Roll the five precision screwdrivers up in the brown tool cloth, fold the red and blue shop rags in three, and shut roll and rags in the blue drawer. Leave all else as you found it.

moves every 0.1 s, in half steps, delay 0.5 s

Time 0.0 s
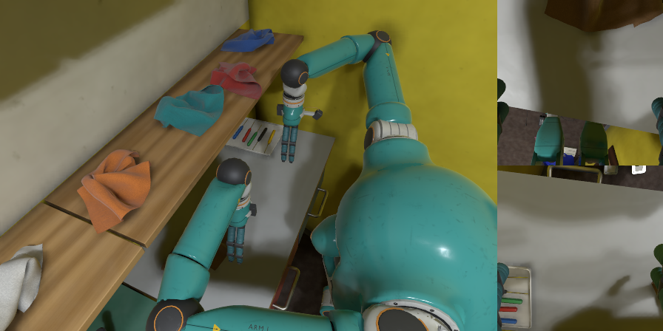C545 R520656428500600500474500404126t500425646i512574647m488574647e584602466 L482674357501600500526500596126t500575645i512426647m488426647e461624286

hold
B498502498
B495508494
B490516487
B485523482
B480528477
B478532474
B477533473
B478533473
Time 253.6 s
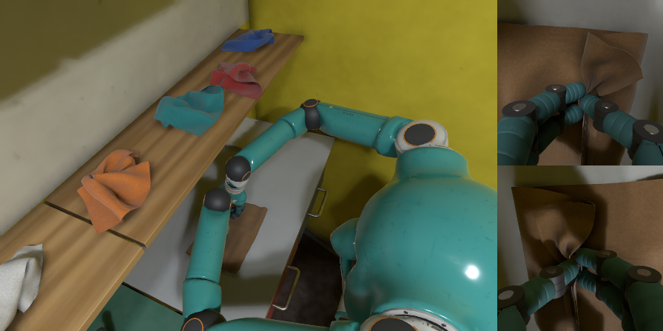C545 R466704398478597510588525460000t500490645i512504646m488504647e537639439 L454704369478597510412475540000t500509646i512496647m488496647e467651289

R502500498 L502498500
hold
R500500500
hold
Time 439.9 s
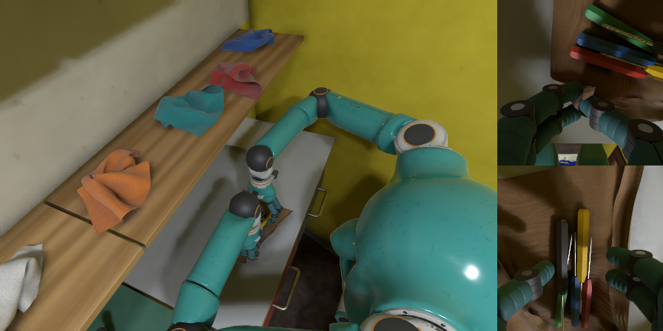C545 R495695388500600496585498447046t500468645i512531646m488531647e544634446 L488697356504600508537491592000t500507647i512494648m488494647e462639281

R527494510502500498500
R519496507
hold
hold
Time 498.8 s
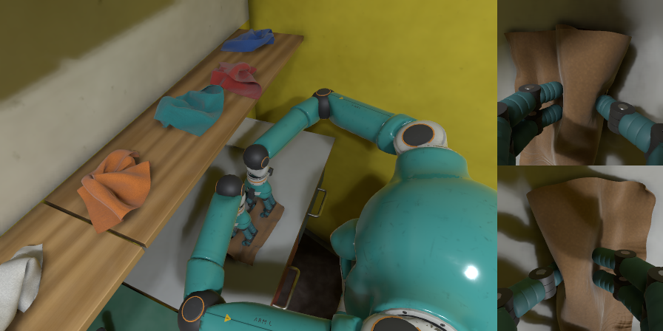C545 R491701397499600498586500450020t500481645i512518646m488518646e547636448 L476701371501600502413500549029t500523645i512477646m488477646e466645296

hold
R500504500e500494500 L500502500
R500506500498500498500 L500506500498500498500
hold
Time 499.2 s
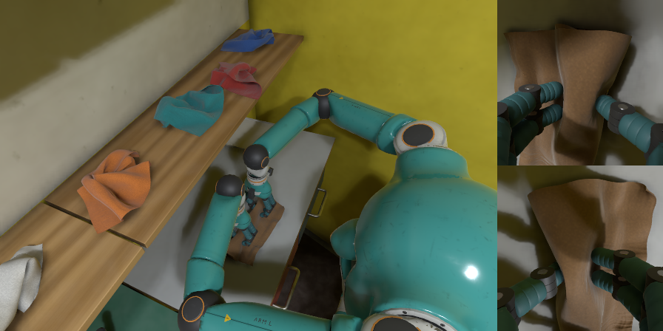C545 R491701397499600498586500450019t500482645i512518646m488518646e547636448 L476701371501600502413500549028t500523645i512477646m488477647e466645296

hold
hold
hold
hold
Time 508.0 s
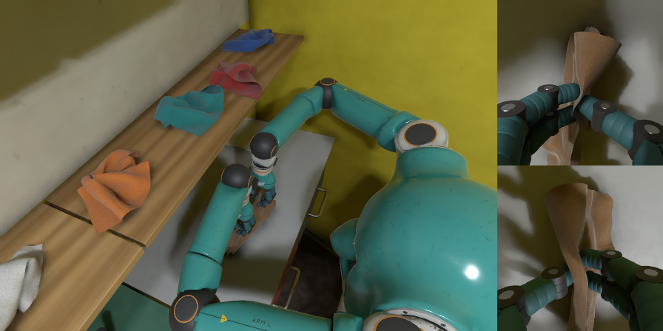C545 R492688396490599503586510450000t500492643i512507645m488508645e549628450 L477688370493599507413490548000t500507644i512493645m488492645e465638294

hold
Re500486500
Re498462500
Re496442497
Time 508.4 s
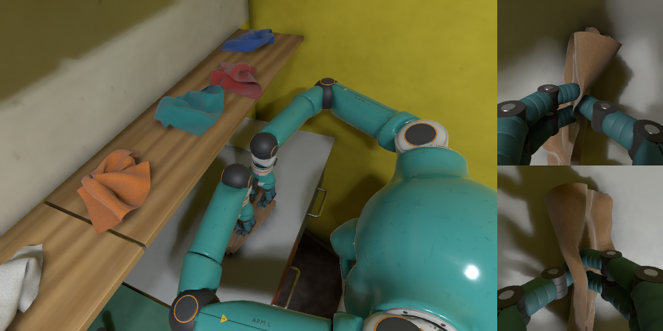C545 R492688396490599503586510450000t500492643i512507645m488508645e548628449 L477688370493599507413490548000t500507644i512493645m488492645e465638294

Re495438495 L500500500
Re495440491
R500500498e494442489
Re492442485
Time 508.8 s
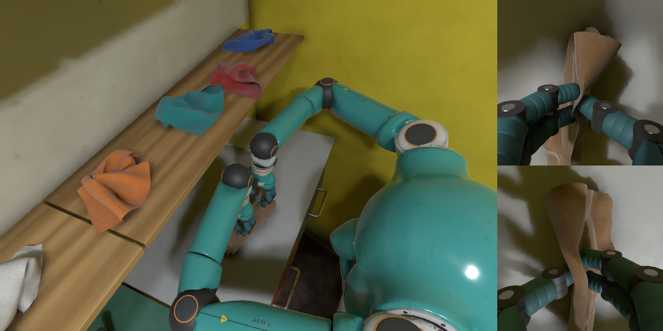C545 R492688396490599504586510450000t500492643i512507645m488508645e548627449 L477688370493599507413490548000t500507644i512493645m488492645e465638294

Re493444483
R500498500e495442481
Re492444476
Re490448474
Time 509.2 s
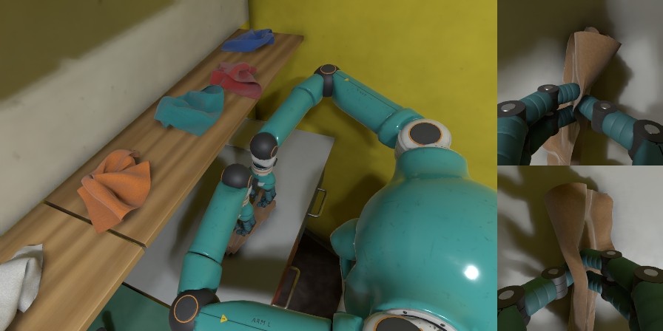C545 R492688396490599504586510450000t500492643i512507645m488508645e547615448 L477688370493600507413490548000t500507644i512493645m488492645e465638294

Re493460479
hold
hold
hold
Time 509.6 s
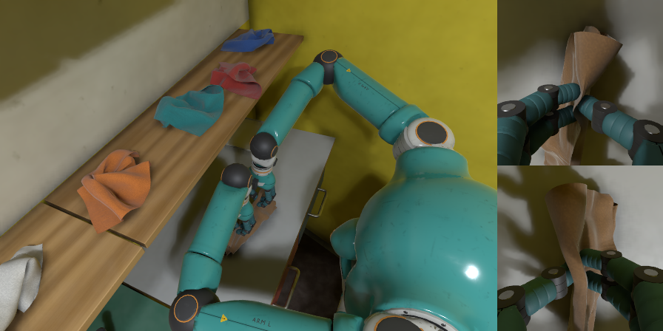C545 R492688396490599504586511450000t500492643i512507645m488508645e546603445 L477688370492599507413490548000t500507644i512493645m488492645e465638294

hold
hold
hold
hold
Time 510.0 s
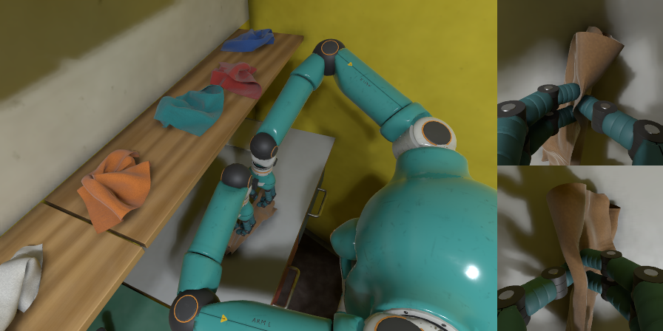C545 R492688396490599504586511450000t500492643i512507645m488508645e545595441 L477688370492599507413490548000t500507644i512493645m488492645e465637294

R502496500 L502496500
R504492499 L502492498
R504490499 L502490498
R502492498 L502490498
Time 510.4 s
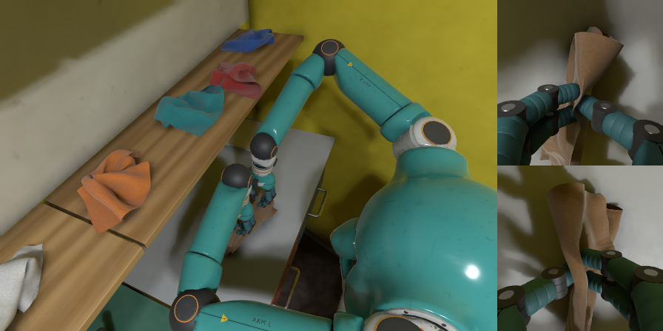C545 R492688396490599504586511450000t500492643i512507645m488508645e545595441 L477688370493599507413490548000t500507644i512493645m488492645e465638294

R502492498 L504490499
R502492498 L502492498
hold
L500498500
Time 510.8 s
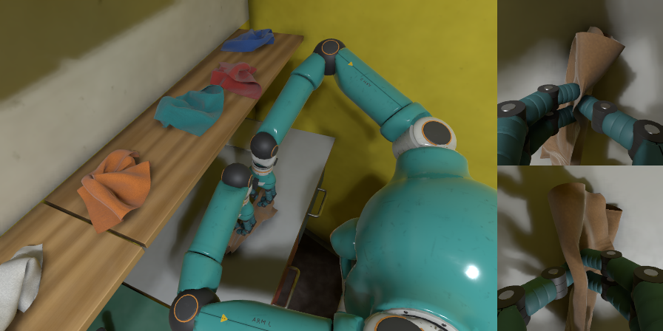C545 R492687396490599504586511450000t500492643i512507645m488508645e545594441 L477687370493599507413490548000t500507644i512493645m488492645e465637294

hold
hold
hold
B500500497
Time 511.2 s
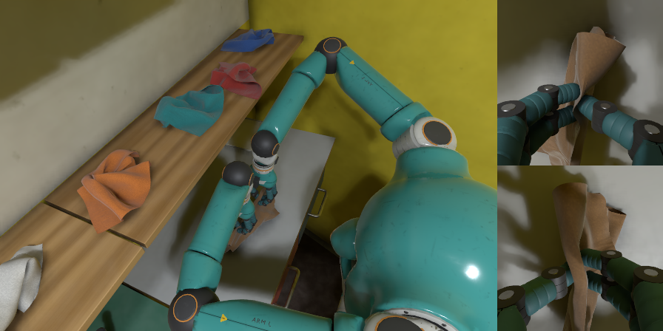C545 R493685396490599504586511450000t500492643i512507645m488508645e546594441 L478685370492599507413490548000t500507644i512493645m488492645e464636294

B501501484
B501502467
B501502451
B501502441
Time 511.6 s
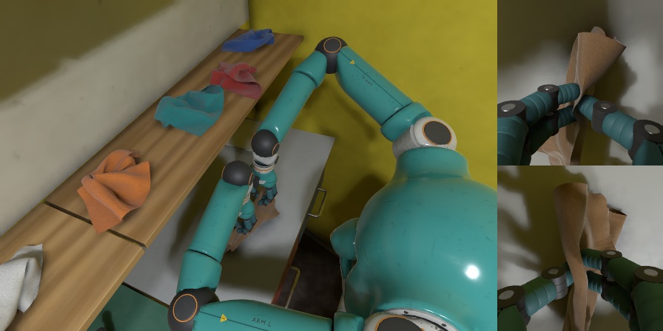C545 R493685396490599504586511450000t500492643i512507645m488508645e546593441 L478685370493599507413490548000t500507644i512493645m488492645e464636294

B501503436
B501503440
B501502449
B501502465
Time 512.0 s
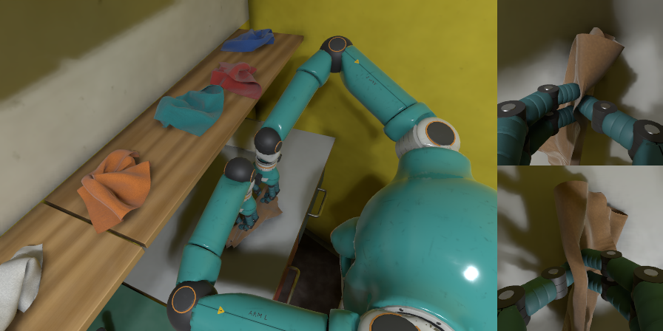C545 R496685400490599504584511446000t500492643i512507645m488508645e551593442 L480685374493599507415490552000t500507644i512493645m488492645e463636299

B501501483
hold
hold
hold
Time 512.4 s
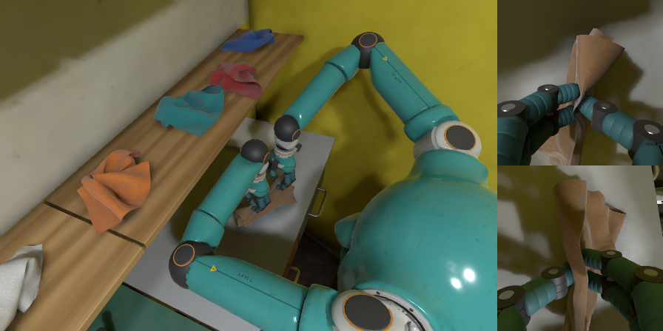C545 R511685413491599506573511432000t500492643i512507645m488508645e573593445 L490685391494600508426490567000t500507644i512493645m488492645e460636320

hold
hold
hold
R503500507500498500500 L503500505500498500500
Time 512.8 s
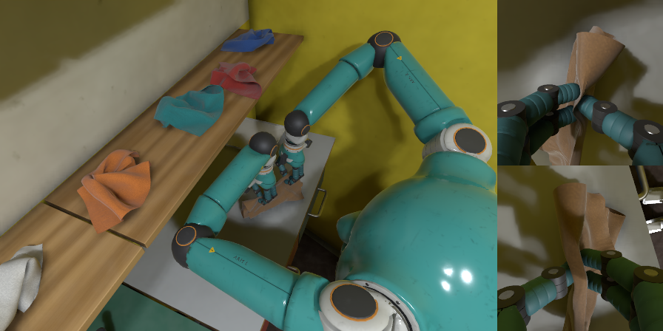C545 R516685417491599506568511427000t500492643i512507645m488508645e580594445 L494685396495600508431490572000t500506644i512493645m488492645e460636327

R508502515 L510502512500496500500
R510502524498496498500 L515502521498496500500
R512502528498494498500 L516502525498494498500
R514502529498494498500 L518502525498492498500
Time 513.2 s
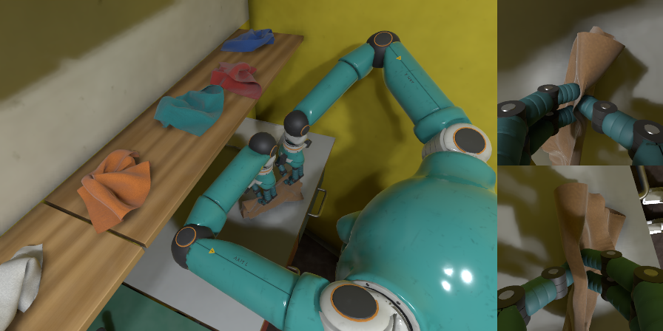C545 R516685416491599506568511428000t500492643i512507645m488508645e580593445 L494685396495599509431490571000t500506644i512493645m488492645e460636327

R513504530498494498500 L519504523498492498500
R513506530498494498500 L519506523498494498500
R511510530496494497500 L518510525498494498500
R512512528496494497500 L516512525498494498500
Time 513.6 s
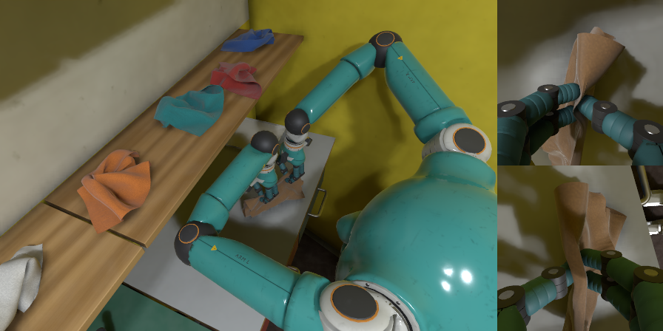C545 R517685419492600506570510429000t500492643i512507645m488508645e582594445 L496686398495600508429491570000t500506644i512493645m488492645e462636330

R510514526498494498500 L515514521498494498500
R510520514498496498500 L513520510498496498500
R508526501e496508501 L508524499498500498500
R505524497498500498500e492506501 L505524497498500498500
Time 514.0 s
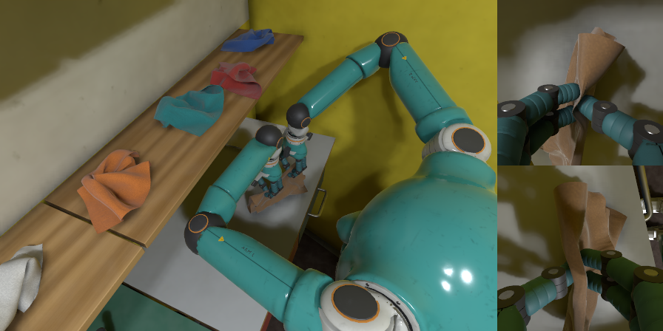C545 R520686426493600504573508432000t500492643i512507645m488508645e587596447 L500687403496600506425493566000t500506644i512493645m488492645e466637335

R503516496e496506501 L502516498
Re496502499 L500510498
R500500500
hold
